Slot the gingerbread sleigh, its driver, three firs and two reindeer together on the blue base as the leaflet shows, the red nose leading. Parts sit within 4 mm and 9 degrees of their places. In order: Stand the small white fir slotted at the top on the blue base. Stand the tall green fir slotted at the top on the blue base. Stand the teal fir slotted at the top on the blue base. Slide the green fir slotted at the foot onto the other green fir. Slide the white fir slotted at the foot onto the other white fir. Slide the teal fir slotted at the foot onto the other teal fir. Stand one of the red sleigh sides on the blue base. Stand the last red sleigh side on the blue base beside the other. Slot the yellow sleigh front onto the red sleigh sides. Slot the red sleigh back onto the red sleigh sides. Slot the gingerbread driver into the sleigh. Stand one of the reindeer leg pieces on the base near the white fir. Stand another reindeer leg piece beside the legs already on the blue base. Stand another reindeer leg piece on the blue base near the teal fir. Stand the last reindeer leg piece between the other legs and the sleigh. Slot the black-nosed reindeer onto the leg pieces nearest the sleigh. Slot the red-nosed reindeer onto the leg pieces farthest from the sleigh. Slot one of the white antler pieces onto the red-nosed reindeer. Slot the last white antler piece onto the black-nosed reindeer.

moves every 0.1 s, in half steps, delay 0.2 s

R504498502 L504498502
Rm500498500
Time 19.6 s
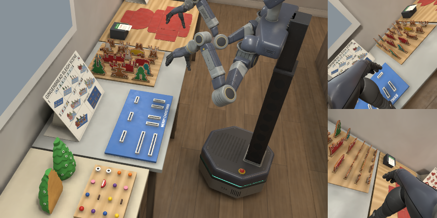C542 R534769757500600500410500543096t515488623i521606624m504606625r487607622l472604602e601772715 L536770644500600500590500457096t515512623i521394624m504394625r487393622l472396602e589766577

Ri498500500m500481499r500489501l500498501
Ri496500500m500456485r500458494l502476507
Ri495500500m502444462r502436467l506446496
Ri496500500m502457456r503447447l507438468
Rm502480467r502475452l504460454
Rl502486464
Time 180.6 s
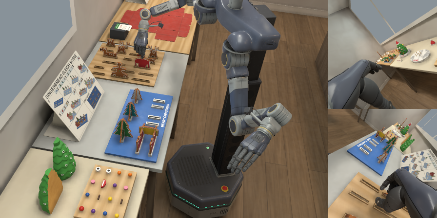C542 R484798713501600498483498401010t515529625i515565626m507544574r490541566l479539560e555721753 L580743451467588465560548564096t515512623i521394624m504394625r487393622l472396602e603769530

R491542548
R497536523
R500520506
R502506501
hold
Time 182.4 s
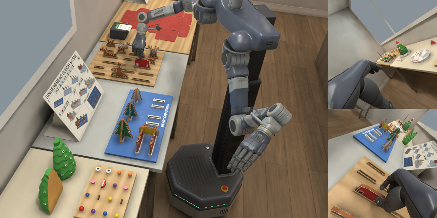C542 R482813722500600500483500401010t515529625i515565626m507544574r490541566l479539560e552730751 L580743451467588465560548564096t515512623i521394624m504394625r487393622l472396602e603768530

hold
R502498501502498501500
Rt500505500i501494500
Rt500506500i501493500
Ri501493500
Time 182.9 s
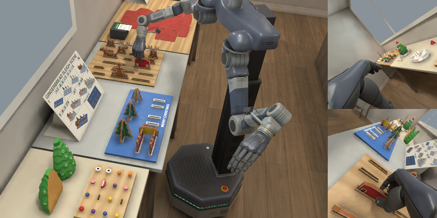C542 R482815722500600500484500401009t515530625i515564626m507544574r490541566l479539560e551732750 L580743451467588465560548564096t515512623i521394624m504394625r487393622l472396602e603768530

Rt500505500i501493500
Rt500505500i501493500
Rt500505500i501493499
Rt500502499i500496498
R502490501t501505498i501493498m500500499r500500498l500500498
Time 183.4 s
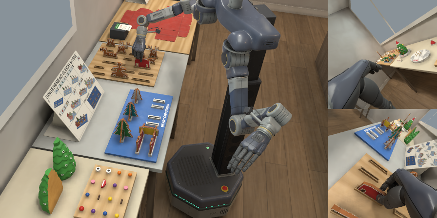C542 R482815722500600500484500401000t515536625i517555627m507544574r490541566l479539560e551732750 L580743451467588465560548564096t515512623i521394624m504394625r487393622l472396602e603768530

R502478501i501494498m500500497r500500497
R502462501t501507498i501493498l500500497
R503452499t500506498m500500497r500500497e507470509
R503452499e505470509
R502460501m500500498r500501498l500501498e504476506
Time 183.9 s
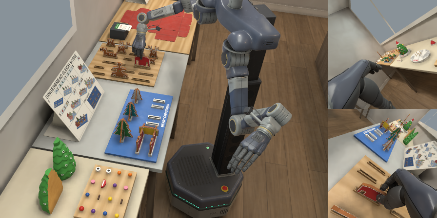C542 R482808722500600500484500401000t515536625i516554626m507544571r490541563l479539557e553728752 L580743451467588465561548564096t515512623i521394624m504394625r487393622l472396602e603769530

R502478501
R502492501
hold
hold
R503484499
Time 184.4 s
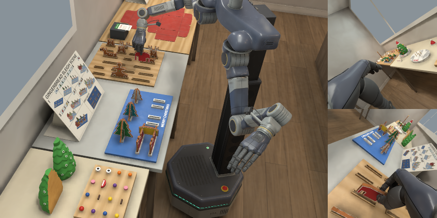C542 R482803722500600500484500401000t515536624i516554626m507544569r490542561l478540555e553724753 L580743451467588465561548564096t515512623i521394624m504394625r487393622l472396602e603769530

R503464493
R503444476500502500500e510466506
R505432455e504458506
R506436431498500499500e498460504
R506448410498500499500e491464501
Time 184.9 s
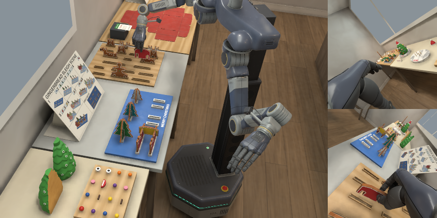C542 R482792717500600500483500401000t515536624i516554626m507544569r490542561l478540555e555718754 L580742451467588465560548564096t515512623i521394624m504394625r487393622l472396602e603768530

R506462399498502499500e484474498
R508474395e474480496
R509482393e464484492
R511488394e452486485
R509494393498502499500e447482483
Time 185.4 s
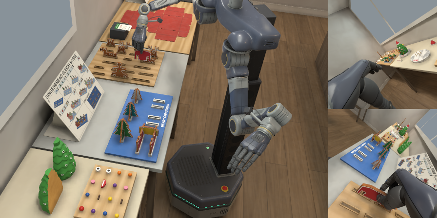C542 R484782689501600500482500402000t515536624i516554626m507544569r490542561l478540555e549711753 L580743451468588465560548564096t515512623i521394624m504394625r487393622l472396602e602768530

R509498392e435484474
R509498392e429482467
R509498393e424478458
R509498393e423476451
R509498393498502499500e421476440
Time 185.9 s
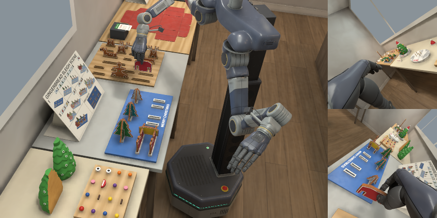C542 R485782660502600499481500402000t515536624i516554626m507544569r490542561l478540555e530705744 L580743450468588465561548564096t515512623i521394624m504394625r487393622l472396602e603768530

R509500393e421472429
R509498393497502501500e424470417
R509498393e430470411
R509498393498502499500e437472401
R509498393e446474394
